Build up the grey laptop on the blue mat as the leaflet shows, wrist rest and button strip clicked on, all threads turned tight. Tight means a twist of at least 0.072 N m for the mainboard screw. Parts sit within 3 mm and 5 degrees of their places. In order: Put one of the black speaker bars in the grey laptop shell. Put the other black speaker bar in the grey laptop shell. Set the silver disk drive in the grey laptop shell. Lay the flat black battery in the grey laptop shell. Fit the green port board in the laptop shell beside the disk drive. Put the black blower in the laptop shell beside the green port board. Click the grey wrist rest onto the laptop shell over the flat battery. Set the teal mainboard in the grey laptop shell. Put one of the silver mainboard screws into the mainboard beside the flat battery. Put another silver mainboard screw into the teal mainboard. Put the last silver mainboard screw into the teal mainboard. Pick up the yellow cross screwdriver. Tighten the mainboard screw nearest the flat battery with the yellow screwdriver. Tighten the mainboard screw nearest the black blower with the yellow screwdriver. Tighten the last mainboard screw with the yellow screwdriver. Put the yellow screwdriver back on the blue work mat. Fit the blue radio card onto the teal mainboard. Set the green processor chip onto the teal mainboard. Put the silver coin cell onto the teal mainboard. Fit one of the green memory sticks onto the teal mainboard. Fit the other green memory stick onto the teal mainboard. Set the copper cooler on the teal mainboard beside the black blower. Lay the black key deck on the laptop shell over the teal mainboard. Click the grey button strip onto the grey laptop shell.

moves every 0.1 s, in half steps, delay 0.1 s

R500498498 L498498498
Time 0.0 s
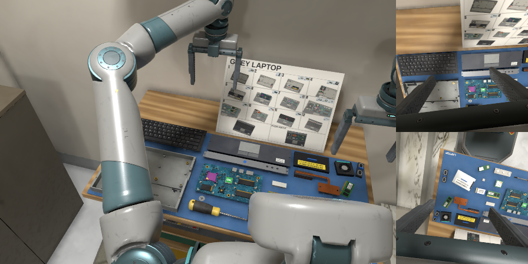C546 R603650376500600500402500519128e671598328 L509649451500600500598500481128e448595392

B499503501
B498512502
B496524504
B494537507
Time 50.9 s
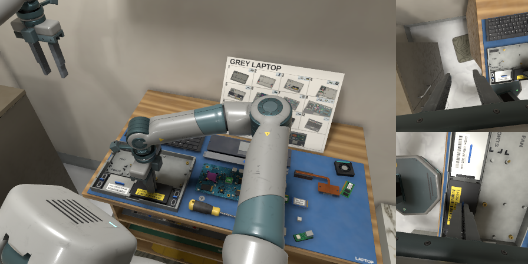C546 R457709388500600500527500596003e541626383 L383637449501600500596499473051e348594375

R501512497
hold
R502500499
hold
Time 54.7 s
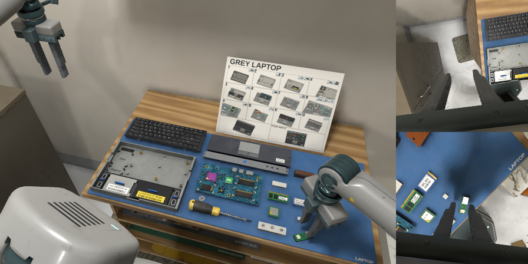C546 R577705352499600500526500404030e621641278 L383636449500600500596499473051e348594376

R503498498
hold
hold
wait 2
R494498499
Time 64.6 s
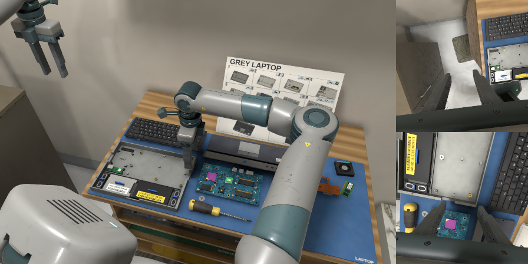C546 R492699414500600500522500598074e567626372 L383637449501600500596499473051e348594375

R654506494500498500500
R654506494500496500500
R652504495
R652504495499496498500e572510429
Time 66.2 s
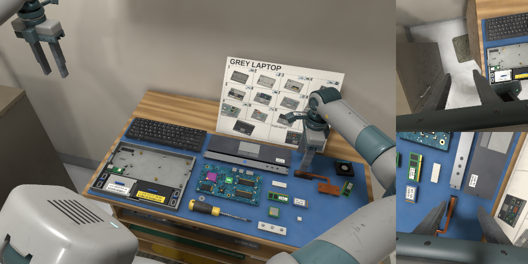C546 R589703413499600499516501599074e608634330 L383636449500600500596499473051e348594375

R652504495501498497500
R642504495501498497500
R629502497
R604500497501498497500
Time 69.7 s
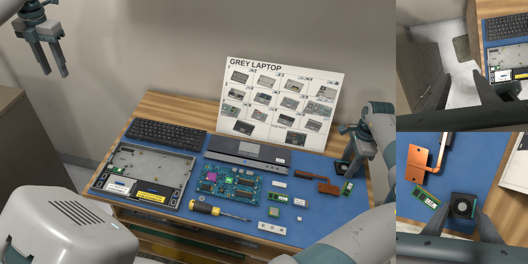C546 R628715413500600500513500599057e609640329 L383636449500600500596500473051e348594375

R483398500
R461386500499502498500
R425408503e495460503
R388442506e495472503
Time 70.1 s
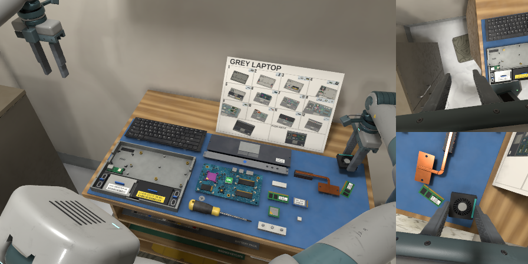C546 R626703413500600501513499599057e609635328 L383636449500600500596500473051e348594375

R365476508498502501500e494484509
R355494507e491492516
R352502507499504503500
R350504508
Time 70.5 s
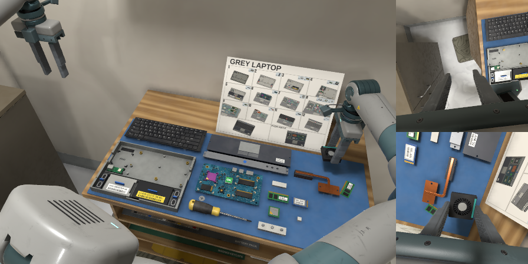C546 R608696414501600500514500599057e609631329 L383636449500600500596500473051e348594375

R350504508499504503500
R349506509
R349506509498504501500
R349506509e463492559
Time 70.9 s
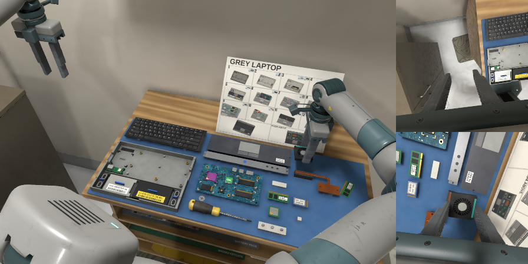C546 R582697416500600500516500599057e605631335 L383636449500600500596500473051e348594375

R350504508500504500500
R350504508
R352504507501502502500
R352504507501502502500
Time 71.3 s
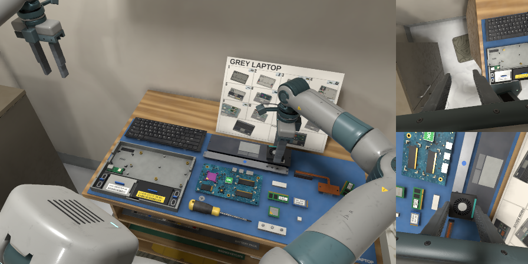C546 R561698417501600500518500598057e601630342 L383637449500600500596500473051e348594375

R353504508501504502500e439494573
R351504510e431492576
R351504510e423492579
R350504508500502500500e419494577
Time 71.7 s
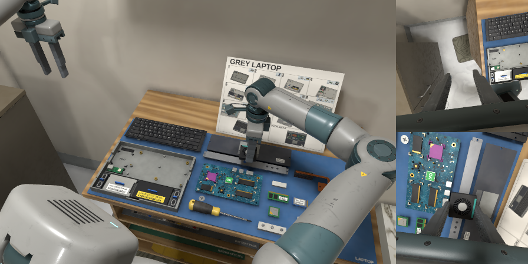C546 R538699419500600500520500598057e592629353 L383637449500600500596500473051e348594375

R352504507
R353506508501504502500
R353506508
R353506508501504502500
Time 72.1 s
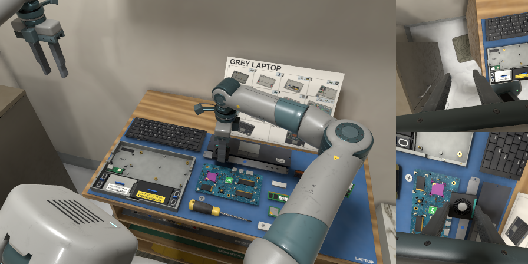C546 R514700420501600500521500598057e579628365 L383637449500600500596499473051e348594375

R353506508
R353504508500504500500e386502563
R353504508e378498559
R353504508
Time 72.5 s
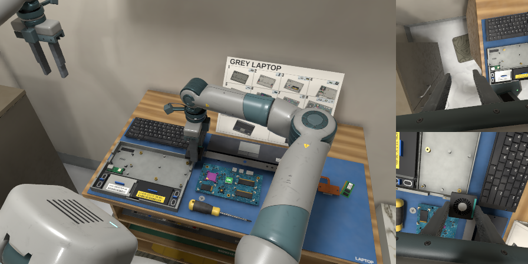C546 R491702422501600500523500597057e562628375 L383637449500600500596499473051e348594375

R352506507501502502500
R353504508
R353504508501504502500
R353504508
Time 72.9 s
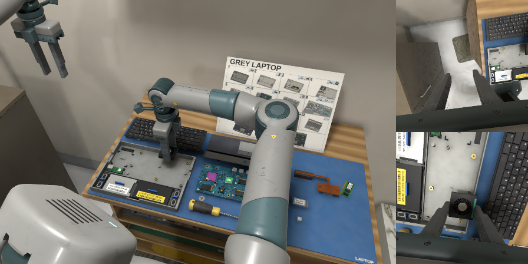C546 R468703423501600499524500597057e542628383 L383637449501600500596499473051e348594375

R353506508501504502500
R356506506
R368504505
R385502506501502502500
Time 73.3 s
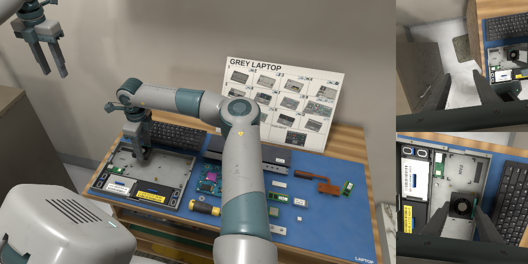C546 R444704425500600499526501597057e520630387 L383637449501600500596499473051e348594375

R413502504
R439500503
R467500501503502501500
hold
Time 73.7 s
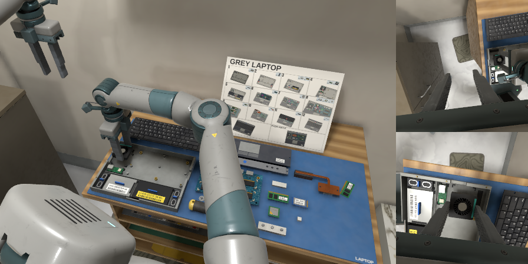C546 R428705425500600499527501596057e504631387 L382637449501600500596499473051e348594375

hold
hold
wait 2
R503498498
R505498497
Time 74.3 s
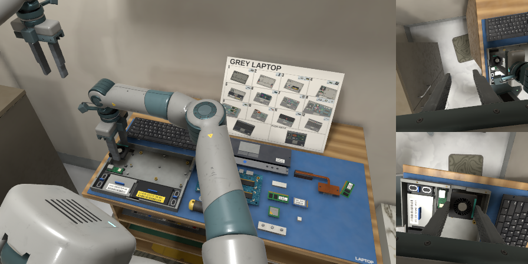C546 R426705426500600500527500596057e502631387 L383637449501600500596499473051e348594375

hold
hold
hold
hold
R503516498
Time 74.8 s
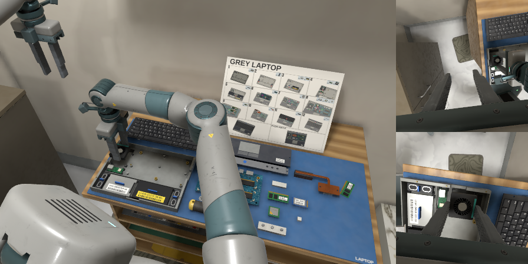C546 R426705426500600500527500596057e502631387 L383637449501600500596499473051e348594375

R505532497500498500500
R505544497
R503540498
R501532497
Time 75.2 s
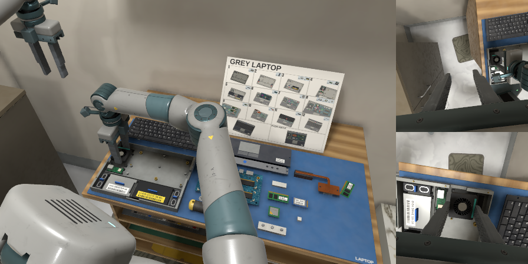C546 R427710425500600500527500596057e502634387 L383637449501600500596499473051e348594375

R501522497
R501514497
hold
hold
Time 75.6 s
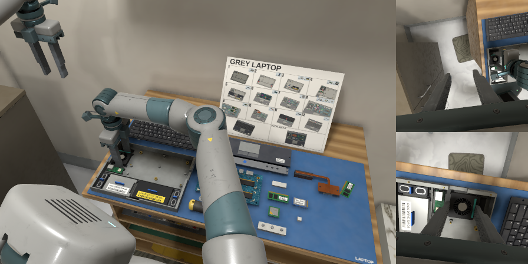C546 R427714425500600500527500596057e502637387 L383637449501600500596499473051e348594375

hold
R503498498500500500510
R503498498500500500505
hold
hold
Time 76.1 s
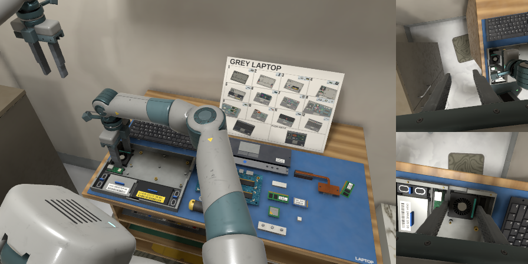C546 R427714426500600500527500596065e502637387 L383637449501600500596499473051e348594375

R501492497
R501468497
R505436497
R522408497
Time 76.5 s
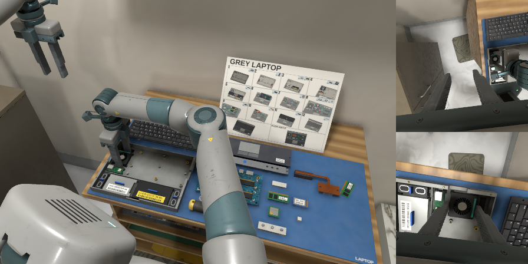C546 R427713425500600500527500596062e502636387 L383637449501600500596499473051e348594375

R549400493
R584422491
R614458490500500500478
R636488490
